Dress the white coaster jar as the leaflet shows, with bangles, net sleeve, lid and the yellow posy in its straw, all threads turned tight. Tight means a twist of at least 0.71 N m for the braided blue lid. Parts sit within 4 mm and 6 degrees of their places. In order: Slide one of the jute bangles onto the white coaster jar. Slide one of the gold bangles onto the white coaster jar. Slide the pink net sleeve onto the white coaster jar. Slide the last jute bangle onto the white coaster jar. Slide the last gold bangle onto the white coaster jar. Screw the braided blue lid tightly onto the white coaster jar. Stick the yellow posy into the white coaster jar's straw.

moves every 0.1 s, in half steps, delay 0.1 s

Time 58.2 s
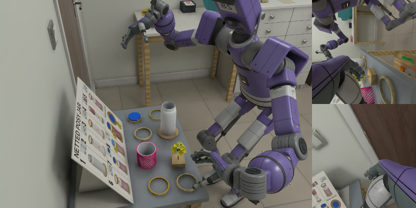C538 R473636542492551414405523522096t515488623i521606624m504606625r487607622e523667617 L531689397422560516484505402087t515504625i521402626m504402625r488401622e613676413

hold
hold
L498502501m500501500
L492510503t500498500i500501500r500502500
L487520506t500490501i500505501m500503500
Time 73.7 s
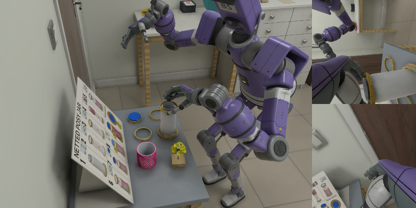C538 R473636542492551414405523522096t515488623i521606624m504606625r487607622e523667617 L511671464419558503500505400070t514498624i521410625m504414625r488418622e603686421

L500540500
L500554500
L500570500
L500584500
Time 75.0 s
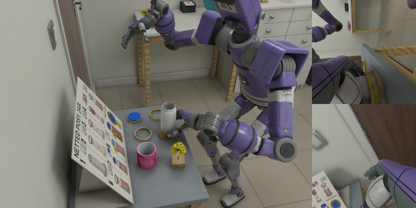C538 R473636542492551414405523522096t515488623i521606624m504606625r487607622e523667617 L511699464419558503500505400073t514499624i521409625m504413625r488416622e615695429

Lt500506500i500494500m500493500r500493500
Lt501506500i500493500m500491500r500487500
Lt501503500r500488500
Li500498500m500496500
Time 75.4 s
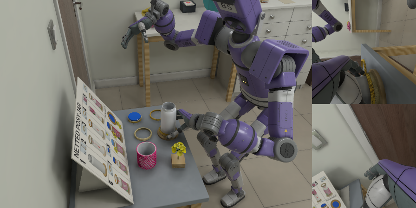C538 R473636542492551414405523522096t515488623i521606624m504606625r487607622e523667617 L511699464419558503500505400088t515505624i521402625m504404625r488404622e615695429

Lt500499500
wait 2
L508486501
L521470501
L534448501502500499500e513488487
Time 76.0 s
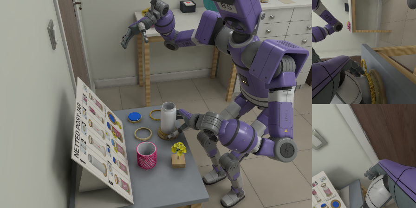C538 R472636542492551414405523522096t515488623i521606624m504606625r487607622e523667617 L512697464418558503500505400087t515504624i521402625m504402625r488402622e617694428

L538428500504500499500
L538408496510496500500
L531396488518490501500
L513396474523484500500
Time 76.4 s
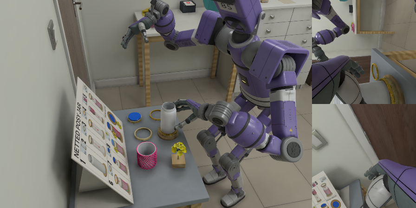C538 R473636542492551414405523522096t515488623i521606624m504606625r487607622e523667617 L520680464419558504503510401087t515504624i521402625m504402625r488402622e618689423

L490412462525480496500
L465436449521472491500
L445458436514464486500
L430490428505456481500e442478487
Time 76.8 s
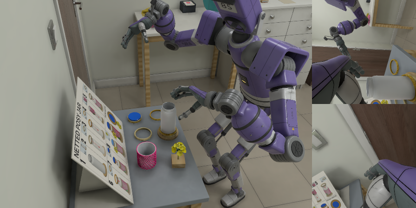C538 R473636542492551414405523522096t515488623i521606624m504606625r487607622e523667617 L516664454421561499521525406087t515504624i521402625m504402625r488402622e611683418

L423516425498450478500
L424538430491446479500
L435552437487448480500
L449554451486456483500
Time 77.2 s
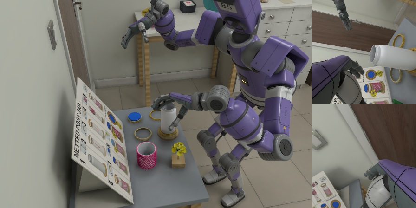C538 R473636542492551414405523522096t515488623i521606624m504606625r487607622e523667617 L501668438437572471557517420087t515504624i521402625m504402625r488401622e599680418

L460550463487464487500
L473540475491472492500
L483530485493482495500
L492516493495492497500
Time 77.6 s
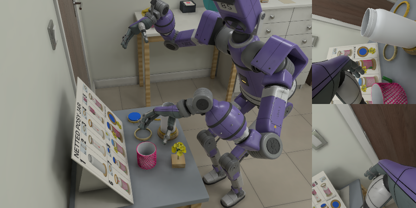C538 R473636542492551414405523522096t515488623i521606624m504606625r487607622e523667617 L494678430453575453576507435087t515504624i521402625m504402625r488401622e593682420

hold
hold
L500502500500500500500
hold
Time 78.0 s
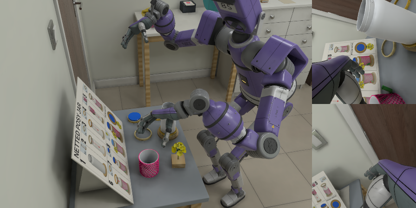C538 R473636542492551414405523522096t515488623i521606624m504606625r487607622e523667617 L494679429455574450577505437087t515504624i521402625m504402625r488401622e593682421

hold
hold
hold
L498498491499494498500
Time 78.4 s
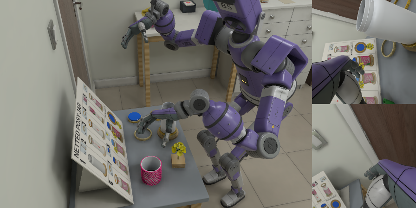C538 R473636542492551414405523522096t515488623i521606624m504606625r487607622e523667617 L494679429455574450577505437087t515504624i521402625m504402625r488401622e593682421

L495496481499486496500
L492496468499476496500
L491498456498468494500
L489504450496458495500
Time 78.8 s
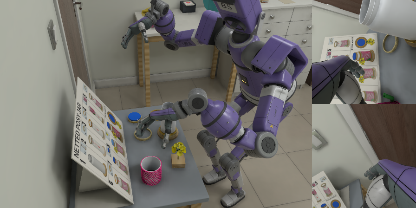C538 R473636542492551414405523522096t515488623i521606624m504606625r487607622e523667617 L493679424464575445585502447087t515504624i521402625m504402625r488401622e589681421

L489512447496450498500
L494518451497448502500
L497520457499450506500
L498522466501458507500
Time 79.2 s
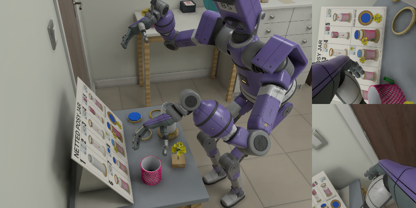C538 R473636542492551414405523522096t515488623i521606624m504606625r487607622e523667617 L492681413486574435598501480087t515504624i521402625m504402625r488401622e584682425

L497522474499468506500
L499524486500480503500
L499528493501490502500
L500530500
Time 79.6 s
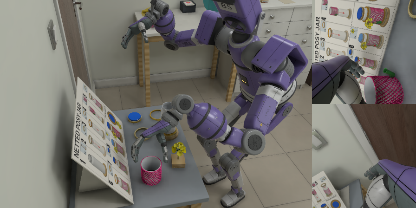C538 R473636542492551414405523522096t515488623i521606624m504606625r487607622e523667617 L492686408498574433600504501087t515504624i521402625m504402625r488401622e582684428

L500528500t500496500i500505500m500502500r500502500
L500518500t500494500i500507500m500508500r500508500
Lt500494500i500507500m500510500r500510500
Lt500495500i500506500m500505500r500505500
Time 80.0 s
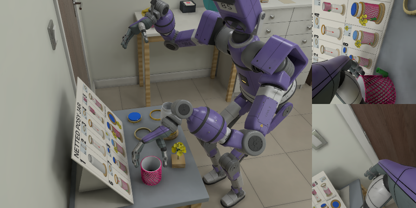C538 R473636542492551414405523522096t515488623i521606624m504606625r487607622e523667617 L492691408498575433600504501078t515500624i521407625m504407625r488407622e584686429

Lt500498501i500503501m500499500r500503500
Lt500493501i500505501m500501500
Lt500498500i500501500
Li500501500m500501500r500505500
